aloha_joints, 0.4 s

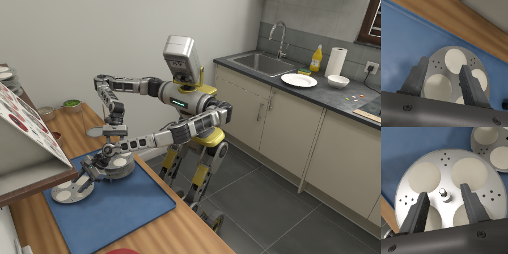R joints 95 57 -97 127 -115 51 40, 451 -111 126, 51 43 -75, 64 -77 0, 46. L joints 94 -1 -113 53 75 -33 -110, 676 -75 91, 66 -33 -67, -17 -94 31, 46. Torso joints 295. Base. Camera 1098 818 931, -68 -51 -52, -61 79 3
[1.646, -0.020, -1.981, 0.924, 1.306, -0.580, -1.927, 0.42, 1.651, 1.003, -1.691, 2.223, -2.009, 0.894, 0.692, 0.42, 0.295, 0.000, 0.000, 0.000]

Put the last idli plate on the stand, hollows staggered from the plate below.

[1.615, -0.032, -1.990, 0.900, 1.285, -0.559, -1.918, 0.42, 1.729, 1.088, -1.659, 2.296, -1.920, 0.938, 0.695, 0.42, 0.298, 0.000, 0.000, 0.000]
